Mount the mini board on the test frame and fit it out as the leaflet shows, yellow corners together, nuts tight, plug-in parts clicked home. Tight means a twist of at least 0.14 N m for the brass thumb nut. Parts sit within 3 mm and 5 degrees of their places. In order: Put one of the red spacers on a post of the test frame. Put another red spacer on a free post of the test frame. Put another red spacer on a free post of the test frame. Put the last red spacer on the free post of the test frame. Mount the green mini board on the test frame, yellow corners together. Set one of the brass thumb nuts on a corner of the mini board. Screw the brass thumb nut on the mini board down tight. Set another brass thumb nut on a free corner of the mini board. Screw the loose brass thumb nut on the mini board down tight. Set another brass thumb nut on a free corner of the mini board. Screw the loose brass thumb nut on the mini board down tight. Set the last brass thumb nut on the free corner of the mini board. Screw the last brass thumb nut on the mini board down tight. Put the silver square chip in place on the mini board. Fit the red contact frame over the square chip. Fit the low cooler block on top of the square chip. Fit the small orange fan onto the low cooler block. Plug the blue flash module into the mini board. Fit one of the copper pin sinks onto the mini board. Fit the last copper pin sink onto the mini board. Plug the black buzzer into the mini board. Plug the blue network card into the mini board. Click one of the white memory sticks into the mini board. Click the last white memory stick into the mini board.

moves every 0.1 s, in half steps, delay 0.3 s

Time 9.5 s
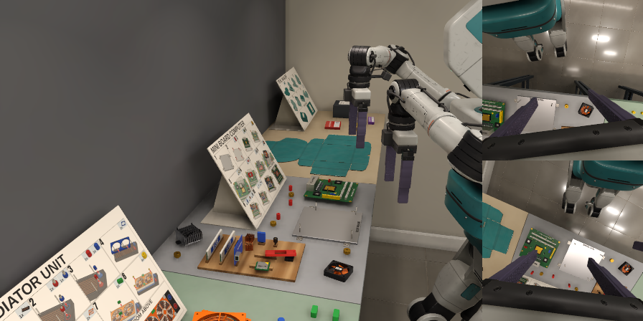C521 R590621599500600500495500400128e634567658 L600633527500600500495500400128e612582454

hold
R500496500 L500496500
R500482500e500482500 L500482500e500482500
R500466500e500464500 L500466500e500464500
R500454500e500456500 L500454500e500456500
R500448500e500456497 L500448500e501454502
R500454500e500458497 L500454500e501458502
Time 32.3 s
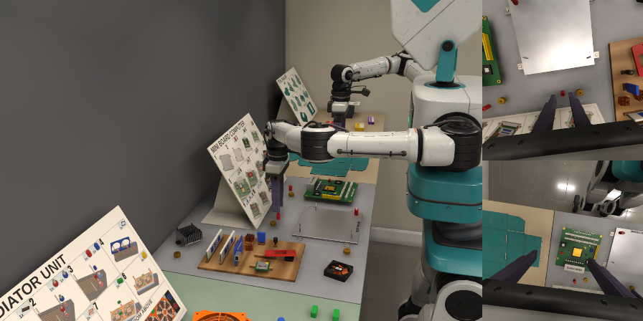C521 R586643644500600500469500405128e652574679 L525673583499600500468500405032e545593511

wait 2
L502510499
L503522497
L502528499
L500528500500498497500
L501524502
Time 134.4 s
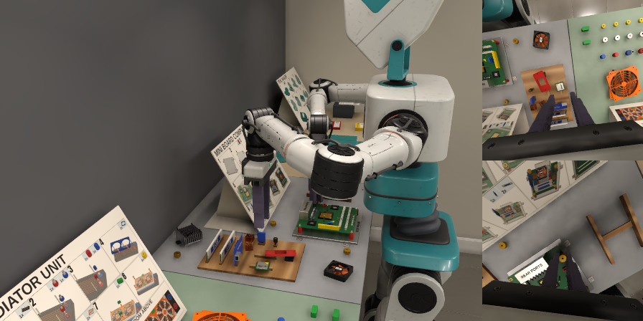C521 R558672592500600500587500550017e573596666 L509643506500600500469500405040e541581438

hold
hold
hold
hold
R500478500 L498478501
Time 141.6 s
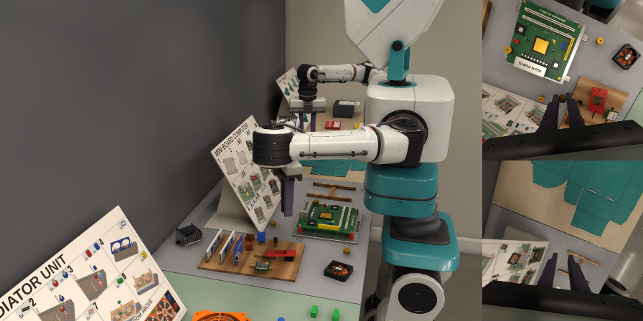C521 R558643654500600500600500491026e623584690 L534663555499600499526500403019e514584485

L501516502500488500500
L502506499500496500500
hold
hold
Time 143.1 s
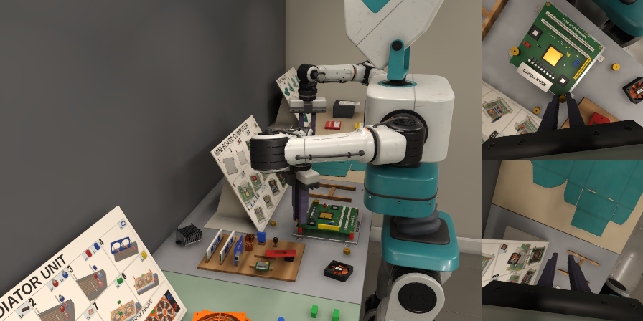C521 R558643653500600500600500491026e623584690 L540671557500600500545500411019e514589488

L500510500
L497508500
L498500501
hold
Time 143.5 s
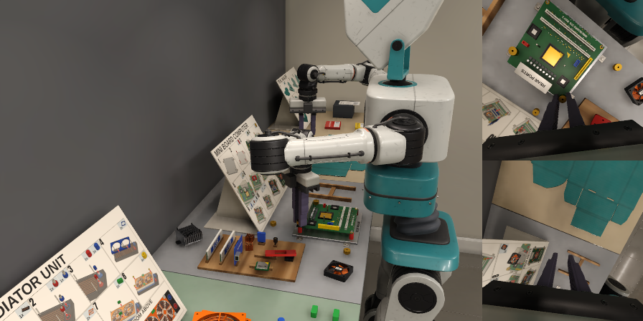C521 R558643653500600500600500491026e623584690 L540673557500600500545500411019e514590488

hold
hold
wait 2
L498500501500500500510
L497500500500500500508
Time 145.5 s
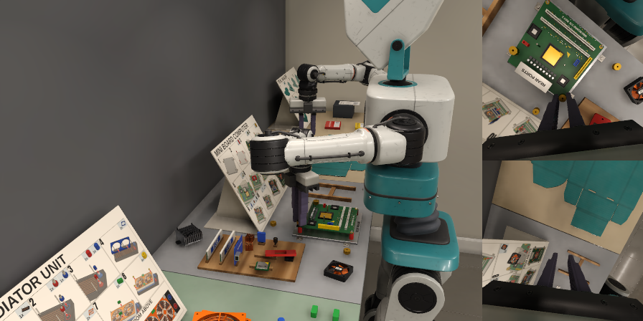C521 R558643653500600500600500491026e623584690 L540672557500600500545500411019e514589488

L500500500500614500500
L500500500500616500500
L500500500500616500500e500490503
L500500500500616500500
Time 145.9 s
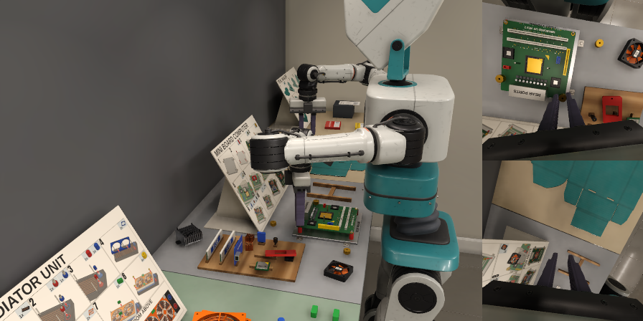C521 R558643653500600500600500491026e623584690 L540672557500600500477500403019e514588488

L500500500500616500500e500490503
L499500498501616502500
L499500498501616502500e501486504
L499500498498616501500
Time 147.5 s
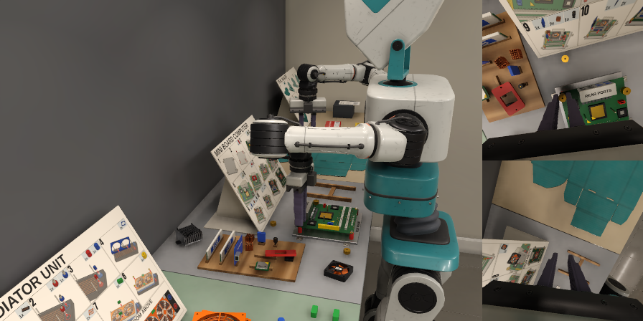C521 R558643653500600500600500491026e623584690 L540672557500600500560500580019e514581490

L497498503500608500510
L497498503500568500508
L497498503501526502500
L497498503501506502500
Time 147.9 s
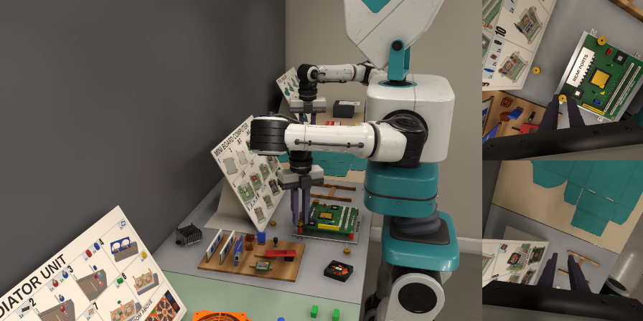C521 R558643653500600500600500491026e623584690 L540672557501600500600499505019e514580491

hold
hold
hold
hold
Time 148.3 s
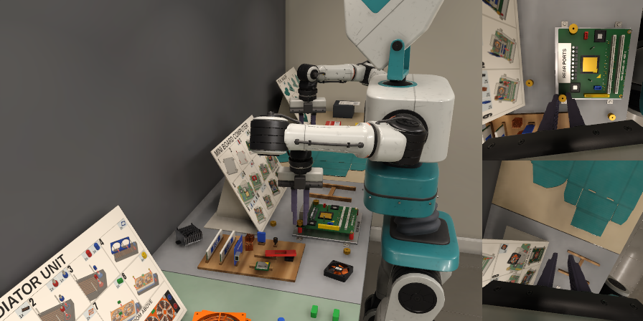C521 R558643653500600500600500491026e623584690 L540672557500600500599500483020e514580491

hold
L500500500500452500500
L500500500500402500500e500500500
L500500500500386500500
L501500502500386500500
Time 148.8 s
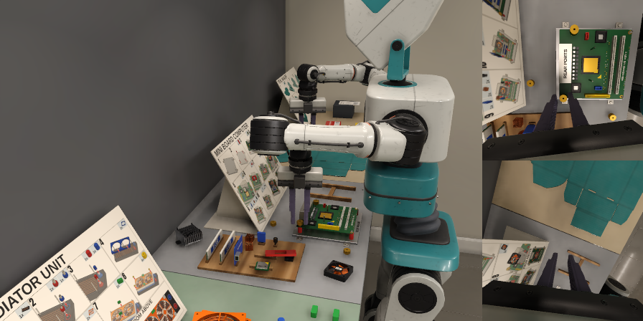C521 R558643653500600500600500491026e623584690 L540672557500600500599500489027e514580491

L500500500500384500500e499504496
L500500500500384500500
L500500500500384500500
L500500500500384500500e500504500
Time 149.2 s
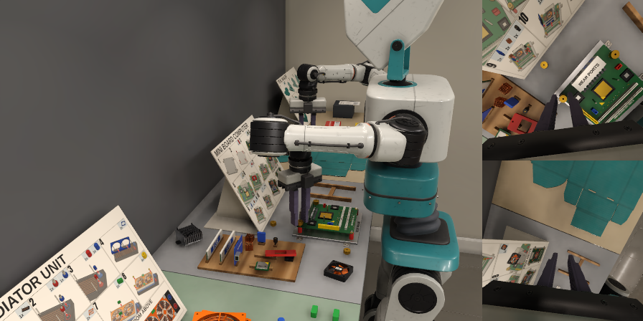C521 R558643653500600500600500491026e623584690 L540672557500600500573500568027e514581490

L500500500500386500500
L500500500500386500500
L502500499500384500500
L502500499500384500500e500504497
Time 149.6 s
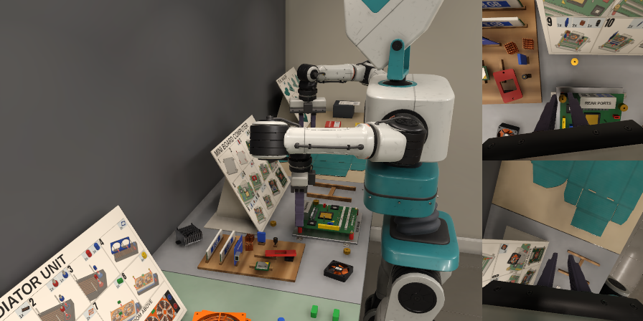C521 R558643653500600500600500491026e623584690 L540672557500600500494500600027e514582490

L500500500500386500500
L500500500500386500500
L500500500499384498500e500504503
L500500500499384498500
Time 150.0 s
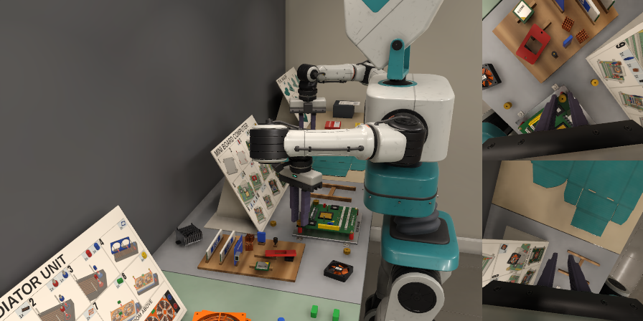C521 R558643653500600500600500491026e623585690 L540672557500600500419500559027e514584489

L500500500500384500500
L500502500500384500500
L500500500500386500500e500504500
L500500500500386500500
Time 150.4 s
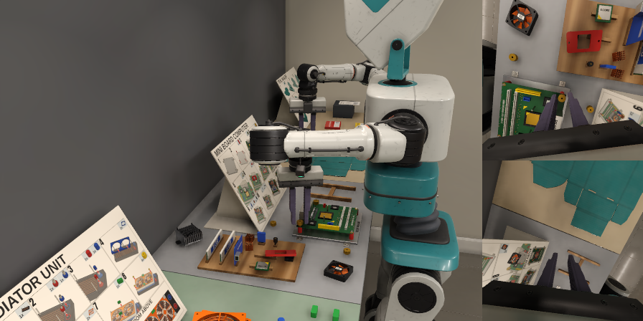C521 R558643653500600500600500491026e623584690 L540672557500600500403500475027e514586489

L500500500500384500500
L500500500500384500500e499512496
L498500501500386500500
L500500500500386500500e500506500
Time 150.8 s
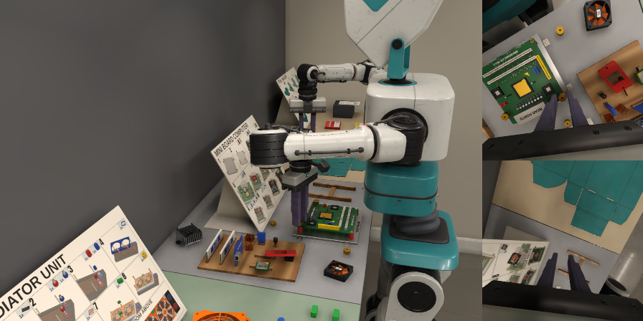C521 R558643653500600500600500491026e623584690 L540672557500600500458500409027e514588488

L500500500500384500500
L501500502500392500487
L500500500500432500500
L500500500500474500500
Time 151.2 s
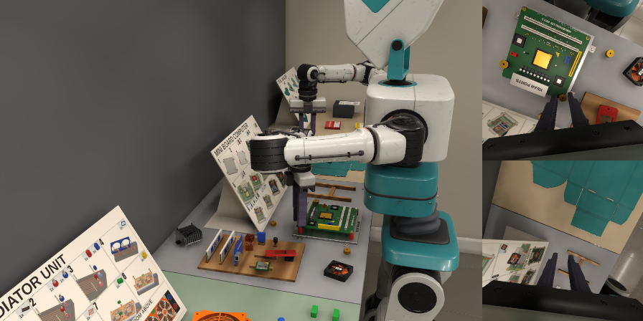C521 R558643653500600500600500491026e623585690 L540672557500600500553500415027e514590488

hold
hold
hold
hold
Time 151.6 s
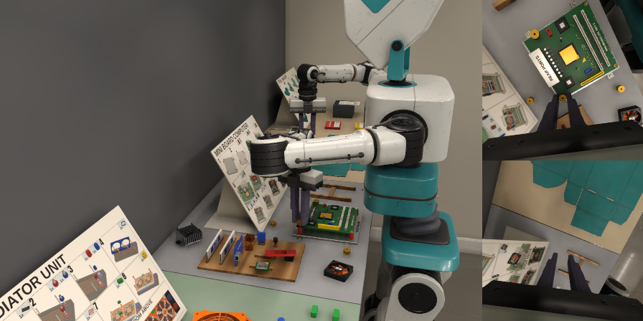C521 R558643653500600500600500491026e623584690 L540672557500600499576499436019e514591488

L498500501503548500500e501490502
L498500501503598500500
L498500501500614500500
L498500501500614500500e498490504
L498500501500616500500
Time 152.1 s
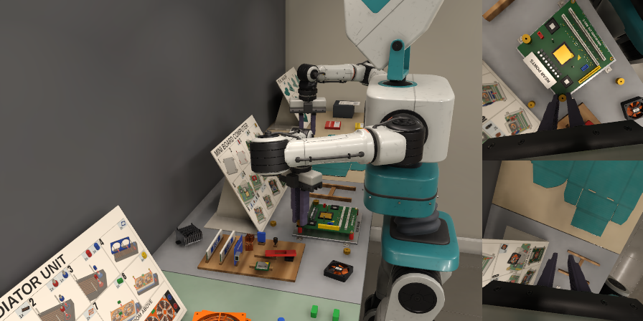C521 R558643653500600500600500491026e623584690 L540672557500600500549500413019e514590488

L500500500501616502500
L500500500501616502500e500486500
L500500500500616500500
L500500500500614500500
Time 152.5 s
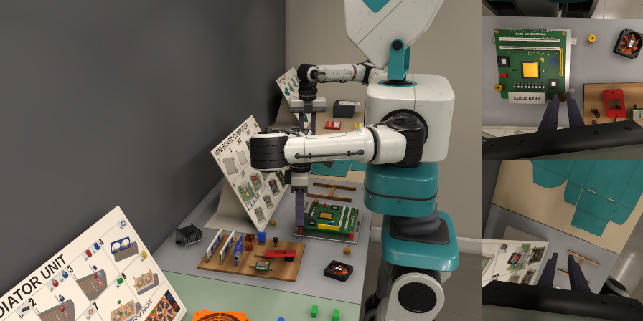C521 R558643653500600500600500491026e623584690 L540672557500600500464500407019e514588488

L499500498500614500500e501486507
L499500498500616500500
L499500498498616501500
L499500498498614501500
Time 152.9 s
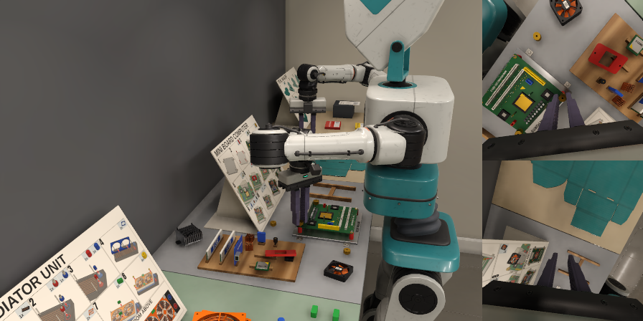C521 R558643653500600500600500491026e623585690 L540672557500600500405501469019e514585489

L497500500500614500500
L497500500501616502500e501486502
L496500498501616502500
L496500498501616502500
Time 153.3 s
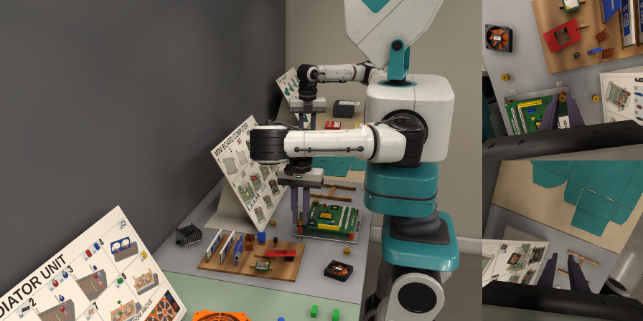C521 R558643653500600500600500491026e623584690 L540672557501600500415501553019e514584490

L497500500501614502500
L496500501500614503500e500490506
L496500501500616503500
L496500501500616500500
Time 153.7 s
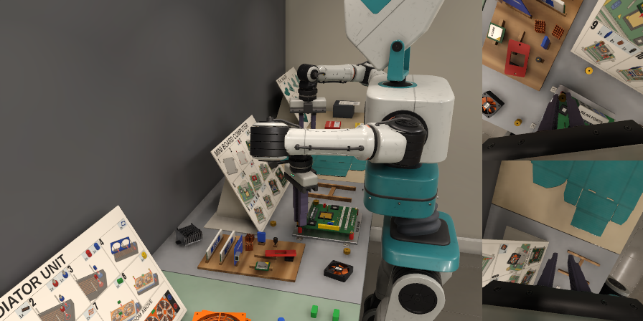C521 R558643653500600500600500491026e623585690 L540672557501600500487500599019e514583490

L496498501500616500500e500490500
L496498501501616502500
L496498501501614502500
L497498503501614502500e500490500
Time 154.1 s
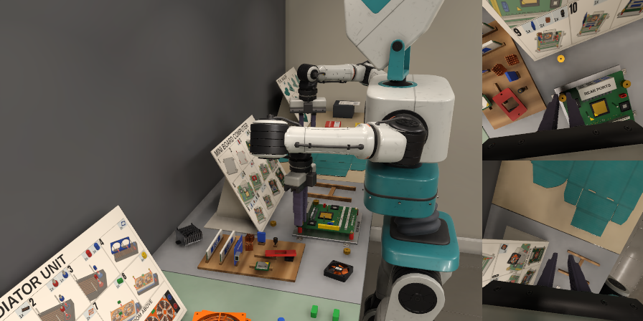C521 R558643653500600500600500491026e623585690 L540672557501600499569500573019e514581491

L497498503501608502510
L497498503501570502508
L497498503500526500500
L497498503500506500500
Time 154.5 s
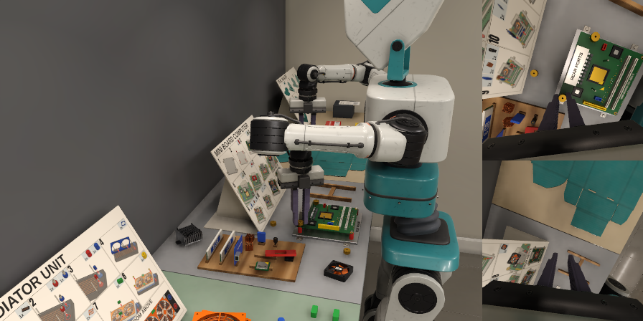C521 R558643653500600500600500491026e623585690 L540672557500600500600500496019e514580491

hold
L500500500
hold
hold
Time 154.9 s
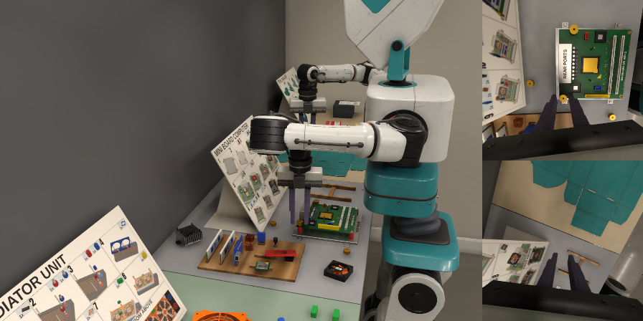C521 R558643654500600500600500491026e623585690 L540672557500600500599500483027e514579491

hold
L500500500500450500500
L500500500500402500500e499502496
L500500500500386500500
L500500500500384500500
L500500500500384500500e500502497
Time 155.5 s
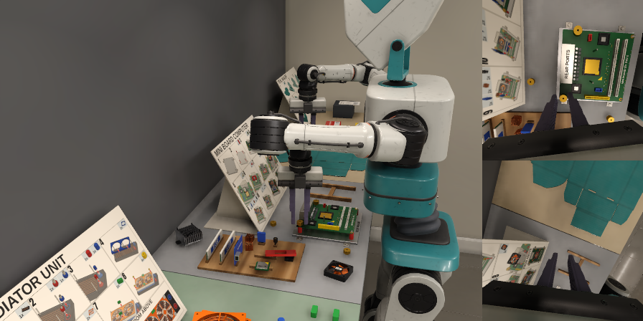C521 R558643653500600500600500491026e623584690 L540672557500600500600500509027e514580491

L500500500500386500500
L501500502500386500500
L501500502500384500500
L502500499498384501500e498502501
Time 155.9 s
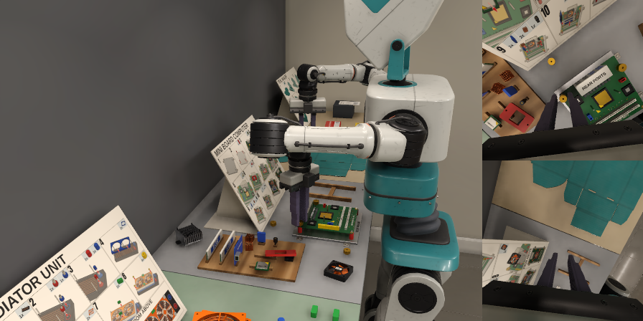C521 R558643653500600500600500491026e623585690 L540672557500600500556500583027e514581490

L499500498498386501500
L500502500500386500500
L500502500500384500500e500506500
L500500500500384500500
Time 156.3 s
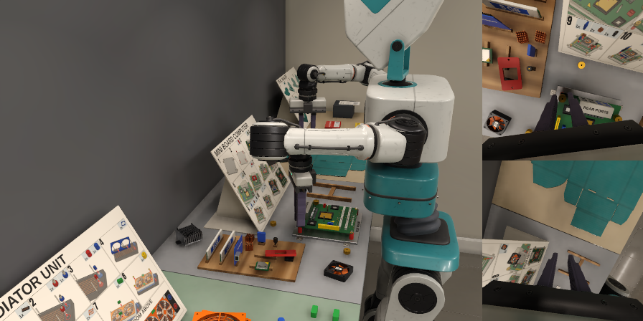C521 R558643653500600500600500491026e623584690 L540672557500600500472500596027e514582490

L500498500500384500500
L500500500500384500500e500506500
L500500500500386500500
L500500500500386500500
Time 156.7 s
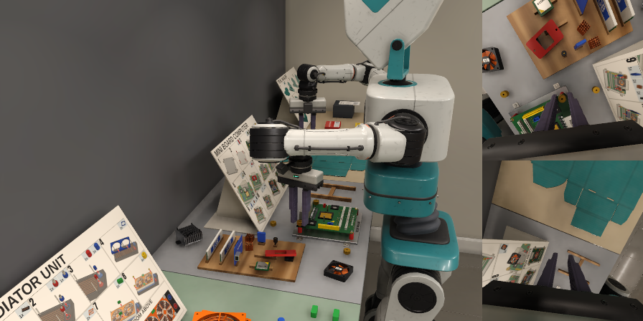C521 R558643654500600500600500491026e623584690 L540672557500600500408500539027e514584489

L500500500500384500500e500510497
L500500500500384500500
L500500500500386500500e500506500
L500500500500384500500
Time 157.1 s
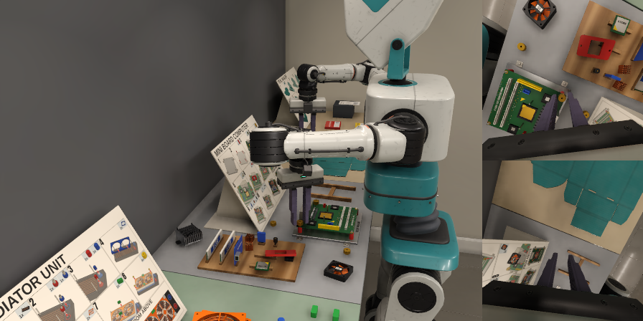C521 R558643653500600500600500491026e623585690 L540672557500600500411500454027e514586489

L500500500500384500500
L500500500502386499500e500508494
L500500500500386500500
L502500499500384500500
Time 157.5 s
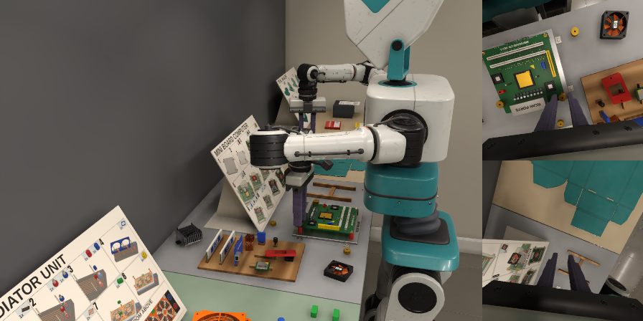C521 R558643653500600500600500491026e623584690 L540672557500600500479500402027e514588489

L500500500500392500487e500508497
L500500500500432500500
L500500500500474500500
L500500500500494500500
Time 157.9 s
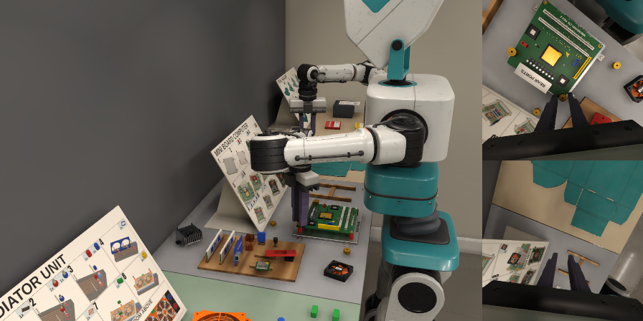C521 R558643653500600500600500491026e623584690 L540672557500600500561500421027e514590488

hold
hold
hold
hold
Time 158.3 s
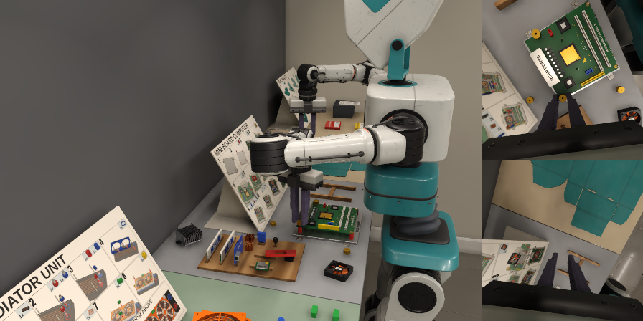C521 R558643653500600500600500491026e623584690 L540672557500600499577499436018e514590488

L498500501501548502500
L498500501501598502500
L498500501500614500500e498488501
L498500501500614500500
L498500501500616500500
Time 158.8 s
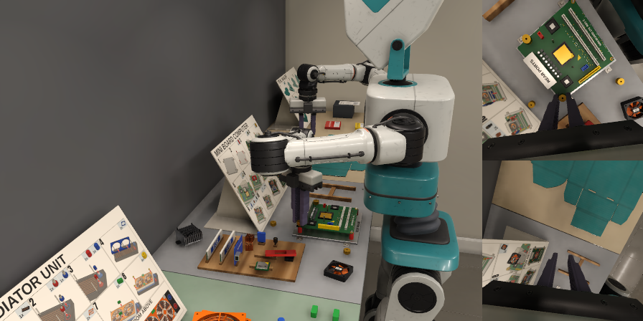C521 R558643653500600500600500491026e623584690 L540672557500600500539500408018e514590488

L498500501500616500500e500488503
L500500500500614500500
L500500500500614500500e500490503
L500500500500616500500
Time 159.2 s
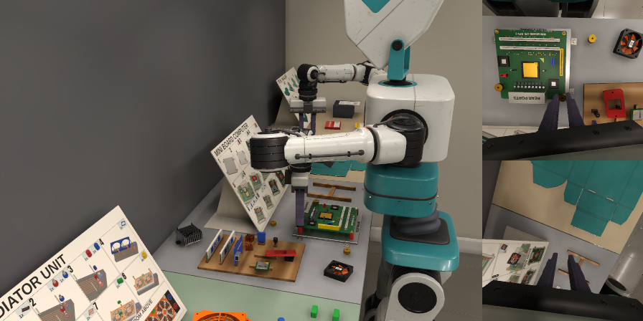C521 R558643653500600500600500491026e623585690 L540672557500600500464500407018e514587489

L499500498500616500500e500486503
L499500498500616500500
L499500498501616502500
L497500500501614502500
